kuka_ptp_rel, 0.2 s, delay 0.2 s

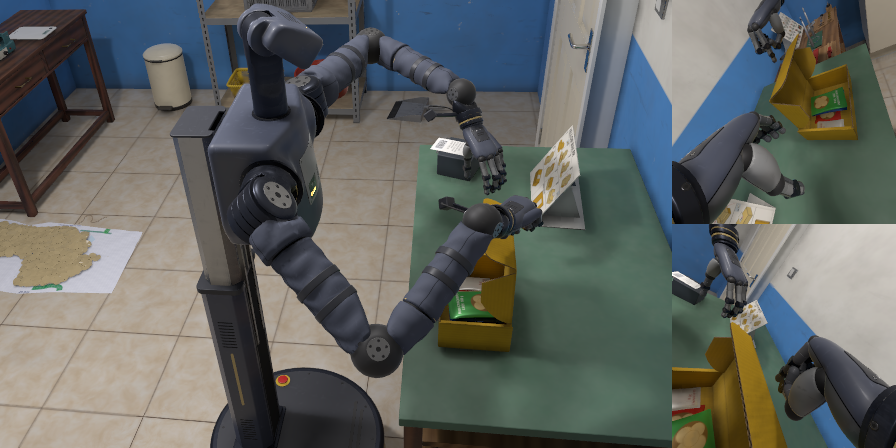R joints 49 33 -43 107 63 -55 -2, 568 -28 1088, 24 34 -91, 52 74 42, 0, tips 21 44 80, 18 48 125, 6 44 74, -10 40 66, -22 39 60. L joints 99 69 -106 111 106 -42 -25, 497 227 1044, 4 -7 -100, -52 85 -8, 80, tips 15 0 125, 21 -95 125, 4 -94 125, -12 -95 122, -28 -96 107. Torso joints 761. Base. Camera 382 -1200 1987, -14 79 -60, 99 13 -6

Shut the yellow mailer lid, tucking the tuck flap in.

R: PTP_REL {A1 0.00, A2 -0.01, A3 -0.01, A4 0.38, A5 -0.30, A6 -0.16, A7 0.36}
L: PTP_REL {A1 0.01, A2 0.47, A3 0.04, A4 0.31, A5 0.03, A6 -0.04, A7 -0.22}
L: GRIP(80.3)
